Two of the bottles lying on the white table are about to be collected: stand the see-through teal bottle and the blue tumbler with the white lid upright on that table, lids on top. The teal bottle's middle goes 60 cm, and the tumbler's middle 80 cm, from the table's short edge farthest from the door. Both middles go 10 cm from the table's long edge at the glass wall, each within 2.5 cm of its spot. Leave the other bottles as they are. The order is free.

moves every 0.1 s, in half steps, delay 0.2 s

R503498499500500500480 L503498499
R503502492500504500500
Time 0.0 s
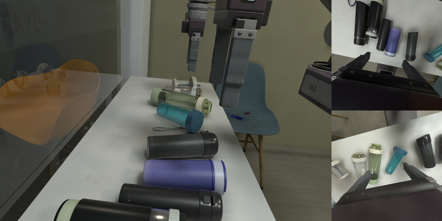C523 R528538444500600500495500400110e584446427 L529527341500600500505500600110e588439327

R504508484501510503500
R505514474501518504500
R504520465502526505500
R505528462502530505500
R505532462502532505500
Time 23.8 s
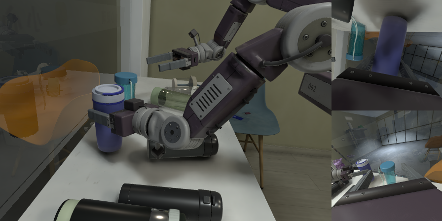C523 R494540447413519455454499589097e580473456 L466561389427517567432499426078e556501335

L503500499500502500500
L503502499
L501504496
L501504496
L503506499
L503504499
L503504499
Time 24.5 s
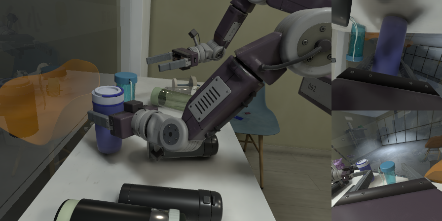C523 R494540447413519455454499589097e580473456 L466562389428517567432499427078e556502334

L503504497
L503498499
hold
hold
hold
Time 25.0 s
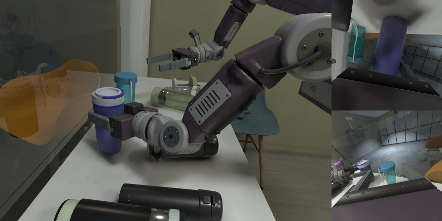C523 R494539447413519455454499589097e580473456 L466563390428517567432498427078e557504334

hold
hold
L501498496500500500531
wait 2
L503498499
hold
L510494491
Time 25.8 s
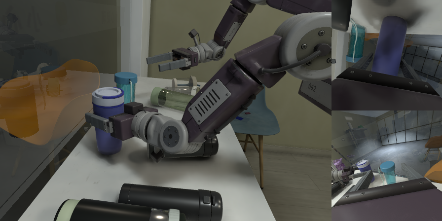C523 R494540447413519455454499589097e580473456 L466563389428517567432498427108e557503334

L522488480
L536482466
L551474454
L558464446
L562452441
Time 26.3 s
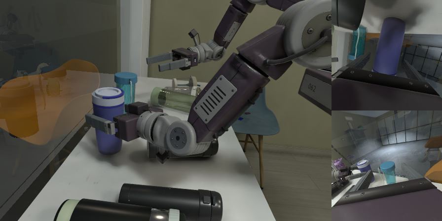C523 R494540447413519455454499589097e580473456 L470561386428517567432498427109e556497333

L558444446500502500500
L547440458
L534446470
L522458480
L512474490
